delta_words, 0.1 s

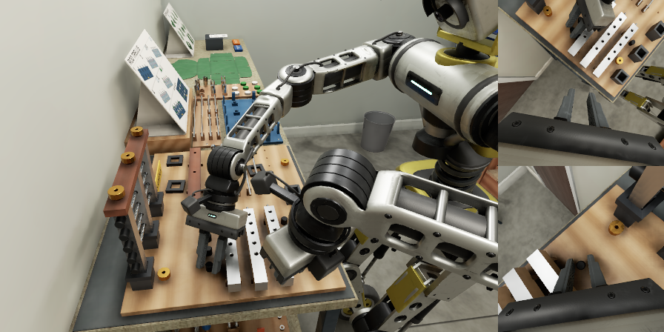R -85 535 423, -19 87 -46, -92 1 39, 25. L 59 399 306, -14 95 27, 83 -4 56, 24. Base. Camera 1419, 0 57 82, 100 1 0

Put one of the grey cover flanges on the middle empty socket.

R up 5 away 1 tipaway 0 L right 0
